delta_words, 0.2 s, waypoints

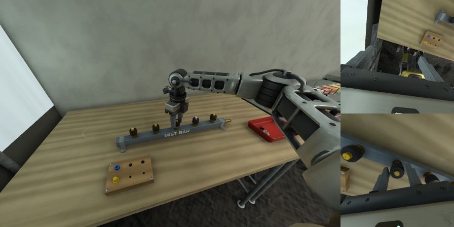R 30 340 421, 0 100 0, 63 0 77, 41. L -398 44 128, 0 100 0, 94 0 35, 110. Base. Head -20 34. Camera 418, 0 57 82, 100 0 0

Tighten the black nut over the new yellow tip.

R cw 11 close 20 L right 0 B500500500
